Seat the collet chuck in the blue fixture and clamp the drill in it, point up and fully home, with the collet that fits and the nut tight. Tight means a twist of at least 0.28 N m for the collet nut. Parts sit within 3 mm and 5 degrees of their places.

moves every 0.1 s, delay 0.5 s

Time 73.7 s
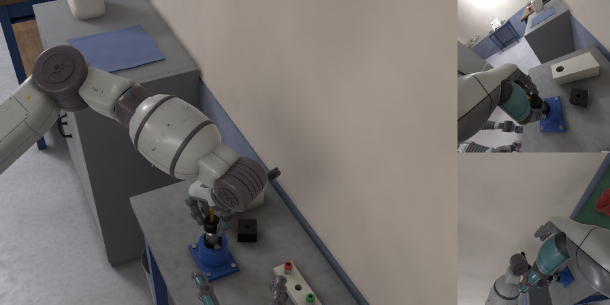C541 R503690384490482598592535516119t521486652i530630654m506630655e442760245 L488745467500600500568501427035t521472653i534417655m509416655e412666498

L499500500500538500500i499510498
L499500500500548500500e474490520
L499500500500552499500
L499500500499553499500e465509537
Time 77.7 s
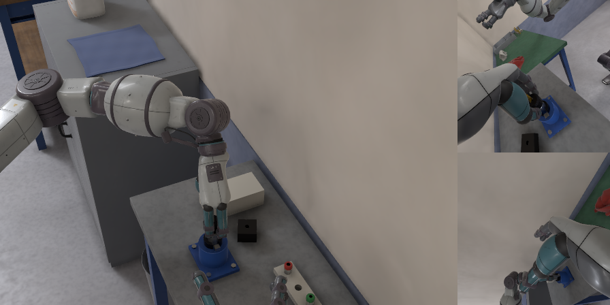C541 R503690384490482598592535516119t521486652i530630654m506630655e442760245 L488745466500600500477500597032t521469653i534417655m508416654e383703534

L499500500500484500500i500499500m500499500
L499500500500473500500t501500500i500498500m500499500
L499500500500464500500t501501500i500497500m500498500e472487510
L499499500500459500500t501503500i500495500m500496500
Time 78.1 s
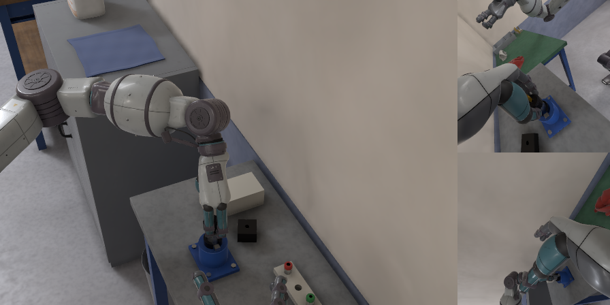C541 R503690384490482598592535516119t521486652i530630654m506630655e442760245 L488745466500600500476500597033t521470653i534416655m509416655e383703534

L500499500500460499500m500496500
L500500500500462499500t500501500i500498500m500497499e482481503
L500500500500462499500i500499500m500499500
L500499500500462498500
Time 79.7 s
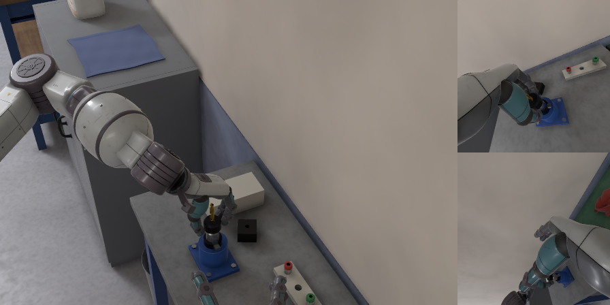C541 R503690384490482598592535516119t521486652i530630654m506630655e442760245 L488746466499600498437498423043t521474653i534410655m508410655e388689528

L501499500501448501500e525466456
L501499501501455501500e519478466
L501498501501468501500
L500499501501482501500
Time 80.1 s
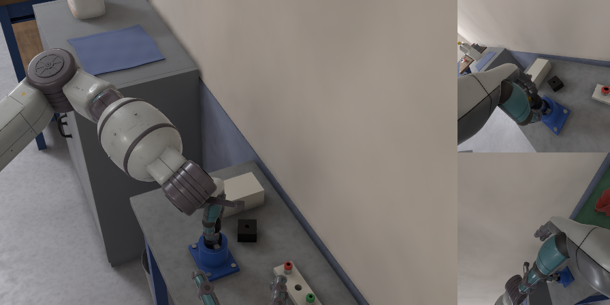C541 R503690384490482598592535516119t521486652i530630654m506630655e442760246 L488746466500600499506499400043t521474653i534410655m508410655e403675512

L500500501501492500500
L500500501500498500500
L500500500
hold
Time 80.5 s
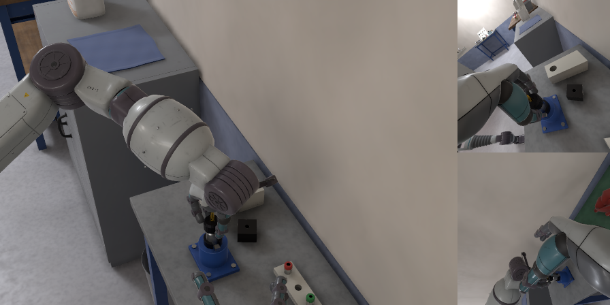C541 R503690384490482598592535516119t521486652i530630654m506630655e442760245 L488745466500600500563500422043t521474653i534410655m508410655e411666499

Lt500497501i500505500m501504500
Lt500496501i500506500m501505500
Lt500495500i500506500m500505500
Lt500499500i500506500m500505500
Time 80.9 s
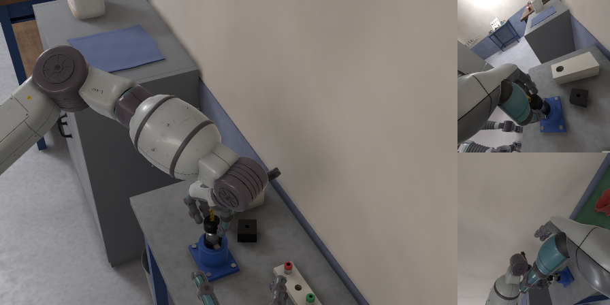C541 R503690384490482598592535516119t521486652i530630654m506630655e442760245 L488745466499600500568500427043t521474653i534410655m508410655e412666499

Li500502500m500505500
Lt500497499i500502499m500501499
Lt501489498i499505499m500502499
Lt501483497i499508498m499505498
L500500500500505500500t501484497
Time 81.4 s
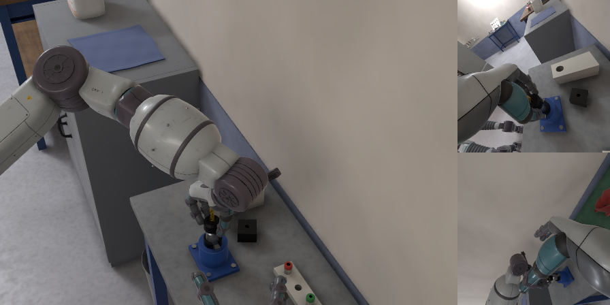C541 R503690384490482598592535516119t521486652i530630654m506630655e442760245 L488745466499600500568500427036t521471654i534415655m509415655e412666499

L500500500500513500500i499509498m500507498
L499500500500526500500t501485497e489492507
L499500500500539499500
L499500500500548499500t501483496i498509498e474492521
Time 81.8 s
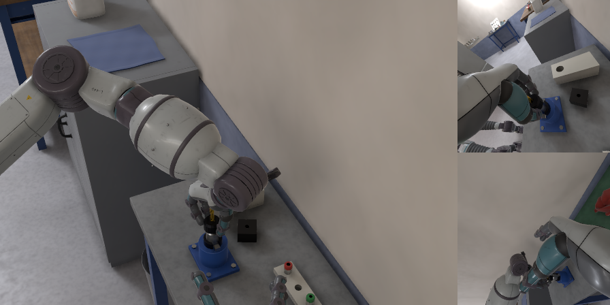C541 R503690384490482598592535516119t521486652i530630654m506630655e442760245 L488745466499600500568500427034t521471653i534416655m509416654e412666499

L499500500500552499500t501481495i498510497m499508497
L499501500500553500500t502480495i498511497e466510536
L499501500499552500500e463528546
L499501500499552499500t501481495i499512497m500509497e461543550
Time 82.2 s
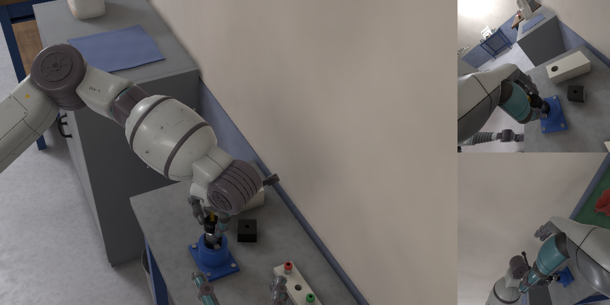C541 R503690384490482598592535516119t521486652i530630654m506630655e442760245 L488745466499600500547501412032t521470654i534417655m509417654e408664502

L499500501499552499500e459548548
L499500500499552499500
L499500500498552499500e454529534
L498500500498550499500
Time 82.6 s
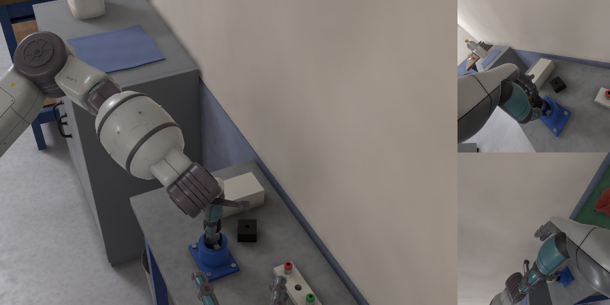C541 R503690384490482598592535516119t521486652i530630654m506630655e442760245 L488745466498600501475501403032t522469653i534416655m508417654e395668515

L498500500498546499500e466520520
L499500500498543499500
L499500500498540500500
L499500500498538500500
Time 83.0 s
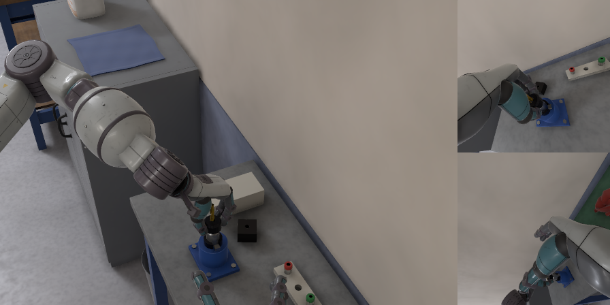C541 R503690384490483598592535516119t521486652i530630654m506630655e442760245 L488746467498600502416500446032t522469653i534416655m509417654e379683532

L499500500498534500500e497514504
L500500500498525500500
L500500500499517501500
L499500500499513501500t501482496
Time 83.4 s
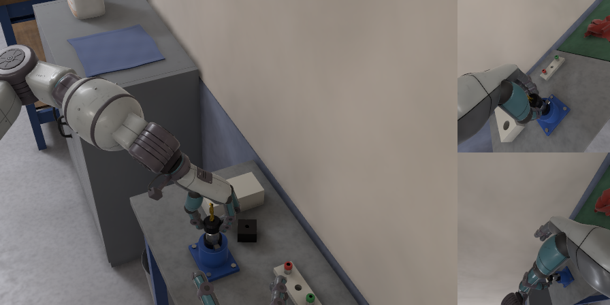C541 R503690384490483598592535516119t521486652i530630654m506630655e442760245 L488746466500600502400499509032t522469653i534416655m509417654e369691538

L499500500499512501500t501487497i498509498m500506498
L499500500499512501500t501486497
L499500499500513500500t502484496i498510497m500508497
L499500499500513500500t502482496i498512497m500509497e506502498
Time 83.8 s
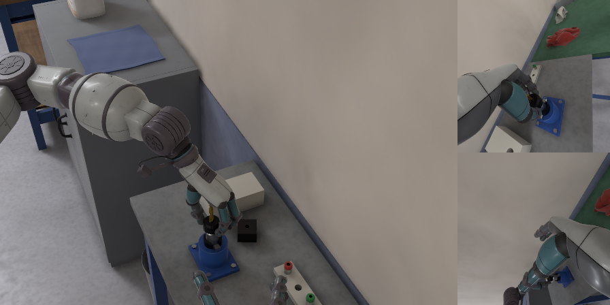C541 R503690384490483598592535516119t521486652i530630654m506630655e442760245 L488746466500600501413500550032t521469653i534416655m509417654e368696539

L499500500500512501500t502484496i499511497m500508497
L500500500500513501500t502482496i499511497m500509497
L499500500500514501500t502481495i499512497
L499500500500514500500t502483496i498510498m500508498
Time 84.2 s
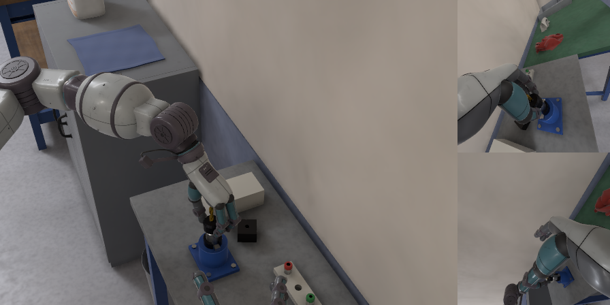C541 R503690384490482598592535516119t521486652i530630654m506630655e442760245 L488746466500600500424500564032t521469653i534416655m509416654e370699539

L499500500500514500500t502486497i498509498m500507498
L500500500500515501500t502484496i498510497
L500500500500515501500t503482496i499512497m500509497e512502495
L500500500500514500500t502486497i499509498m500506498
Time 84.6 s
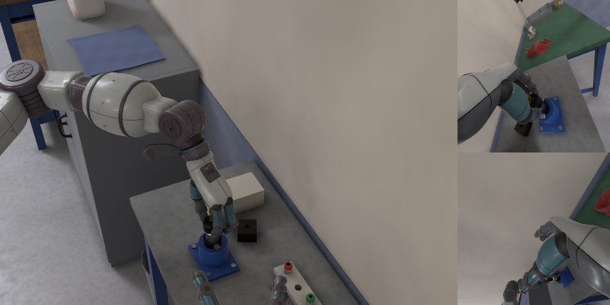C541 R503690384490482598592535516119t521486652i530630654m506630655e442760246 L488746466500600500437500578032t521469653i534417655m509417654e374700538

L499500499501515500500t502485497m500507498
L499500500501516501500
L499500500500512501500t502483496i498510497
Lt503481495i498511497m500508497
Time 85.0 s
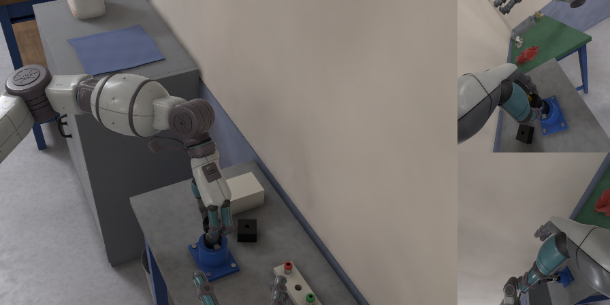C541 R503690384490482598592535516119t521486652i530630654m506630655e442760245 L488746466500600500455500589032t521469653i534417655m509417654e378703536

Lt503483496i499510497
Lt503481495i499511497
Lt503480495m500508497
L500500500500500500500
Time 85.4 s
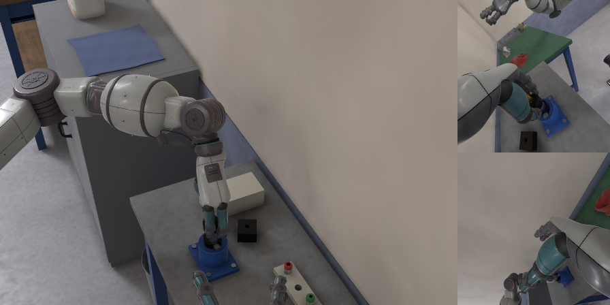C541 R503690384490482598592535516119t521486652i530630654m506630655e442760245 L488745466500600500475500597032t521470653i534417655m509417654e383704534

hold
hold
hold
hold
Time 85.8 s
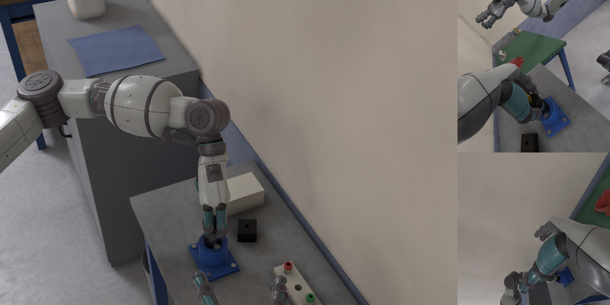C541 R503690384490482598592535516119t521486652i530630654m506630655e442760245 L488745466500600500478500597032t521470653i534417655m509417654e383705534

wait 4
L499500500500499500500t502489498i499506499m500505499
L499500500500496500500t500499500i500501500m500501500
L499500500500489500500t500501500i500499500m500499500
L499500500500481500500
L499500500500470500500t501500500i500499500m500499500e476488510
L499499500500462500500t501501500i500499500
L499499500500459499500t501504500i500495500m500496500
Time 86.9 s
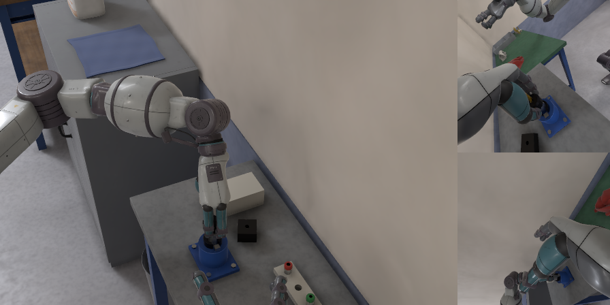C541 R503690384490482598592535516119t521486652i530630654m506630655e442760245 L488745466500600500476500597033t521470653i534417655m509416654e383704534

L500499500500460499500i499494499m500496499
L500499500500462499500t500502500i499495500m500496499e483481503
L500499500500463499500i500498500m500498500
L500499499500463498500t500499500
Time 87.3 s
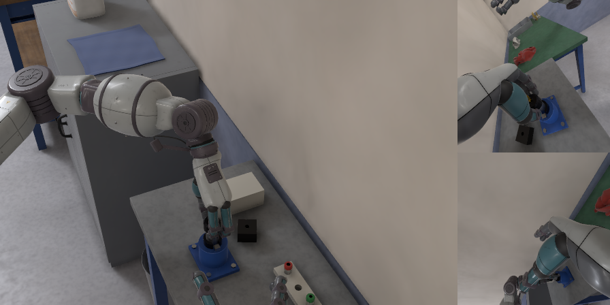C541 R503690384490482598592535516119t521486652i530630654m506630655e442760245 L488746466498600501441499581037t521472653i534415655m509413655e375701537

L500500499500462499500i500501500m500501501e505504499
L501500500500460499500m500501500
L501501500501458499500
L501498499501455499500e527482485
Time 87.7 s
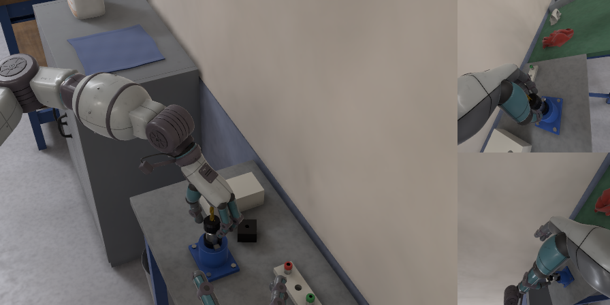C541 R503689384490482598592535516119t521486652i530630654m506630655e442760245 L488746467498600500407498538045t521475653i534409655m509409654e368694538

L501499498501451500500
L501499499502448500500e545481473
L502500499502448500500e548483469
L502499499502448500500e547485467
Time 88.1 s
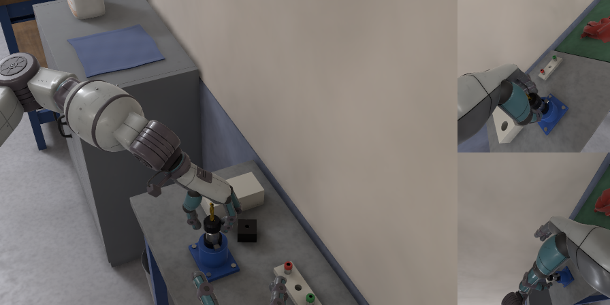C541 R503690384490483598592535516119t521486652i530630654m506630655e442760245 L488746467499600499402499482044t521474653i534410655m509410654e372693537

L501500499501448501500e544476462
L501500499501448502500e538460456
L501498500502447502500e533455453
L500497500502447501500e529463455
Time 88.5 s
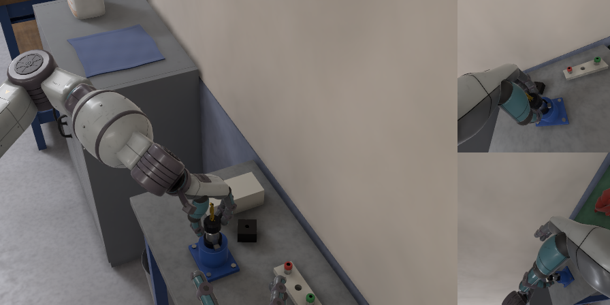C541 R503690384490482598592535516119t521486652i530630654m506630655e442760245 L488746466500600499438499422044t521474653i534410655m509410654e388686528

L501498500502448501500e525472459
L501498501501456501500e519479467
L501499501501469501500e512484476
L500499501501483501500
